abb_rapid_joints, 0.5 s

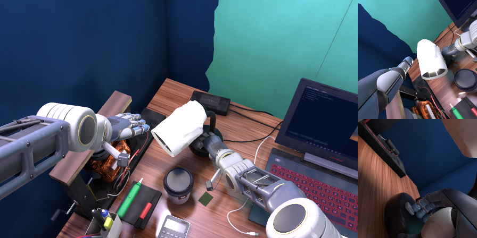R joints 23 76 38 87 -71 -20 -4, 826 25 39, 35 26 -90, 50 76 41, 40, tips 13 13 104, 17 67 105, 4 65 105, -10 66 102. L joints 19 -6 14 131 10 24 -6, 572 137 343, -10 -8 -99, -99 -9 10, 23, tips 46 -87 62, 22 -116 86, 4 -129 86, -15 -122 82. Torso joints 544. Camera 311 -130 952, 52 26 -81, 44 -90 -1
T_ROB_R: MoveAbsJ [22.6,75.6,38.4,87.4,-71.4,-20.4,-4.3], vmax, fine, tool0;
T_ROB_R: g_MoveTo 40.3;
T_ROB_R: Set_thumb [12.8,13.2,104.4];
T_ROB_R: Set_index [17.4,66.8,105.4];
T_ROB_R: Set_middle [3.6,65.3,105.4];
T_ROB_R: Set_ring [-10.5,65.9,102.3];
T_ROB_L: MoveAbsJ [18.7,-5.9,13.9,131.1,10.3,23.7,-6.3], vmax, fine, tool0;
T_ROB_L: g_MoveTo 22.6;
T_ROB_L: Set_thumb [46.3,-87.3,62.2];
T_ROB_L: Set_index [22.1,-116.4,86.4];
T_ROB_L: Set_middle [3.7,-128.7,85.9];
T_ROB_L: Set_ring [-15.1,-121.6,81.8];
Set_torso [543.8];

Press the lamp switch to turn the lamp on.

T_ROB_R: MoveAbsJ [23.0,74.5,38.6,88.4,-71.6,-19.8,-3.7], vmax, fine, tool0;
T_ROB_R: g_MoveTo 62.6;
T_ROB_R: Set_thumb [12.8,2.2,104.3];
T_ROB_R: Set_index [18.2,78.2,105.3];
T_ROB_R: Set_middle [3.1,79.4,104.7];
T_ROB_R: Set_ring [-10.5,76.9,102.3];
T_ROB_L: g_MoveTo 23.6;
T_ROB_L: Set_thumb [46.3,-87.2,62.3];
T_ROB_L: Set_index [22.1,-120.4,81.2];
T_ROB_L: Set_middle [3.4,-128.9,85.8];
T_ROB_L: Set_ring [-15.2,-121.7,81.7];
